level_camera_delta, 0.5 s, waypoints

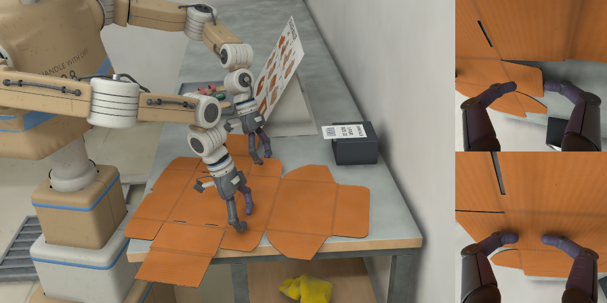R -11 727 929, 33 94 -12, 27 3 96, 34, tips 0 -27 127, 0 23 126. L 45 712 1170, 24 90 -37, 35 27 90, 43, tips 0 29 129, 0 -30 131. Base. Camera 726, -4 49 87, 100 8 0

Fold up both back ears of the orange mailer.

R497507501500500501509t500497503i500505504 L498504490497501500502t500502501i500500500 B500500500
